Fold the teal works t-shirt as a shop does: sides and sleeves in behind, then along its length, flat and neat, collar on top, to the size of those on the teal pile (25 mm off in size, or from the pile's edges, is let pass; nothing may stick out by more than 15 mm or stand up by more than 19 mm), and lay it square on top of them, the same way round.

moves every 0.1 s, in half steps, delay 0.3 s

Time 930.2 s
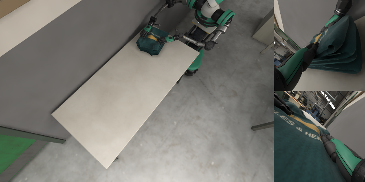C566 R532858586475590464450456425029t551605575i527644597m504653602r482645597l460623586e607816686 L584857560455589495589546509029t552395574i527356597m504347602r483356597l460377585e702825522

Rt500500501 Lm502505504
Rm501489511
hold
Ll500501501
Rr501499501
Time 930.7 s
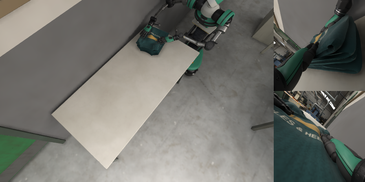C566 R532858586475590464450456425028t553605574i527643597m504653602r482645597l460623586e607816686 L584857560455589495588546509028t552395574i527357597m505347602r483355598l460377585e702825522

Rt499499501 Lr501506506
Lm501504505
Rt500499501
Rm501488512
Rt500500501
Rt499500501
Lm500504505
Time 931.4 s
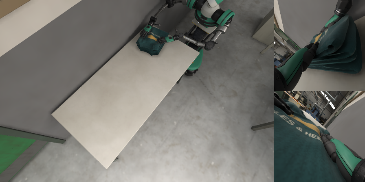C566 R532858586475590464450456425029t553605574i527643597m505653602r483645598l460623586e607816686 L584857560455589495588546509028t552395574i527357597m505347602r483355597l460377585e702825522

Rr500500501
hold
Lr501505506
Rm500488511r500499501 Ll501500502
Rr500499500 Lm500504504
hold
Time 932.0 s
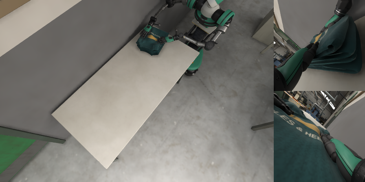C566 R532858586475590464450456425028t552605574i527643597m505653602r483645597l460623586e607816686 L584857560455589495588546509028t552395574i527357597m505347602r483355597l460377585e702825522

Rr500500499
Ri500496505m500489511r500499499 Lr500506506l500501501
Rr500500499
Rr500500498
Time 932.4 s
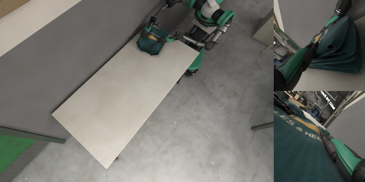C566 R532858586475590464450456425028t552605574i527643597m504653602r482644599l460623586e607816686 L584857560455589494588546509028t552395574i527357597m505347602r483355598l460377585e702825522

Ri501496504m501489511r500500498
Rr501500497
Rr501501496
Rr500503492
Rm501489511 Lm500503504
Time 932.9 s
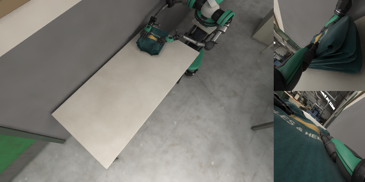C566 R532858586475590464450456425028t552605574i527643597m504653602r482644598l460623586e607816686 L584857560455589495588546509028t552395574i527357597m504347602r482355598l460377585e702825522

Rr500501498 Li501502502
Rr500499504
R499536502t499499501r500498505 Lt499502503
Rr500498504
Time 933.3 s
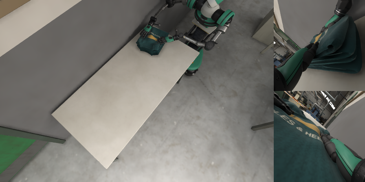C566 R532858586475590464450456425029t552605574i527644597m504654602r482647591l460623586e607816686 L584857560455589495588546509028t552395574i527357597m504346602r482355597l460377585e702825522

Rr500498503 Li500502503
Rt499500501 Lt499501503r501505506
Rt498500501r500499502 Lt498501502m500504504
Lt499501502
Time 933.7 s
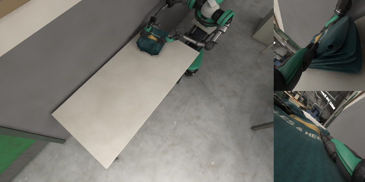C566 R532858586475590464450456425029t551605574i527644597m505654602r482645596l460623586e607816686 L584857560455589495589546509029t551395574i527356596m504346602r482355598l460377585e702825522

Rt500499501
Rt500500501 Lt499501502m501504503
Rt501499502m500488511 Lr501506505
Li501503503
hold
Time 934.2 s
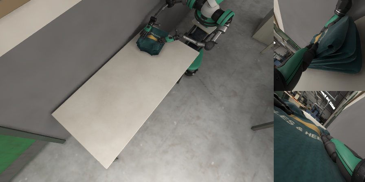C566 R532858586475590464450456425028t550605574i527644597m505654602r482645597l460623586e607816686 L584857560455589495588546509029t551395574i527356597m504347602r482355598l460377585e702825522

Lm500504504
Rt500499501i501495504 Li500503502m500504505
R499532502 L499528496
R499524502 L499520496
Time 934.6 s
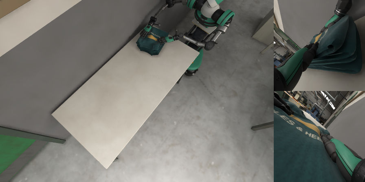C566 R532858586475590464450456425028t551605575i527643597m504653602r482645597l460623586e607816686 L584857560455589495589546509028t551395574i527357597m505347601r483355597l460377585e702825522

R499512502t499500501i501496505 L498510495
R499500502509498493500i500496505 L498498495i500503503
R499488502t499500500 L497488497501498492500i500503504m500503504r500505506
R500480500t500500499m500491509 L497480497i500501502
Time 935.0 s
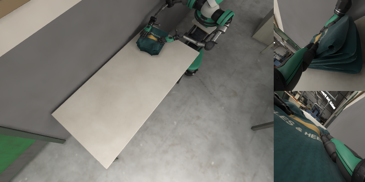C566 R532857586476590465450457425028t551604575i527642597m505653602r482645598l460623586e607816686 L584857560456590495589544509028t551396575i527357597m505347602r483356598l460377585e702824522

R500476500506500496500t503500500i500499501 L499476497t499499500m499500501r499502503
R500474500505500498500i500502498m500497504r500501499 L499474497501500496500t502499499i500498498m499499499r499500500l500500499
R500478500t503500500i500504496m500500501 L500480500t504500498i500498498m500497497r499497497l500499499
R500488500t502500499m500504496 L500490500t505500498i500498498m500497497r500496495l500499499
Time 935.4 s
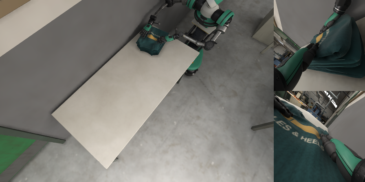C566 R532853586479592467449461423023t551605575i527639601m505646610r482644598l460623586e606814686 L584853560459591495590542510026t550396576i527359599m505350606r483360603l460378586e700822521

Rm500507492 L500498500r500496496
Rt501500500i500501499m500507492 Lm500498497
Rm500505494 Lr500499499
Rt501499500 Lm500498497
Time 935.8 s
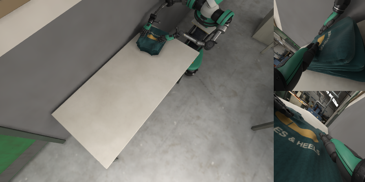C566 R532850586479593469449462423026t555604574i527643597m505648608r482645597l460623586e606813686 L584850560460591495591541510029t555396574i527357597m504347603r482356599l460377585e700821521

Rt498500500 Lm500499498
R500504500t499500500 L500504500
Rt501500500
Rt501500500
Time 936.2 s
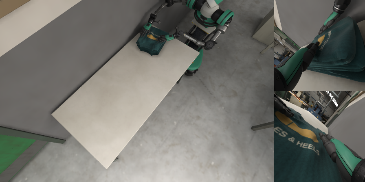C566 R532850586479593469449462423029t555604574i527644597m505653602r482645597l460623586e606813686 L584850560460591495591541510028t556396574i527357597m504348604r482355598l460377585e700821521

hold
hold
B497499500
B487497500
B471493500
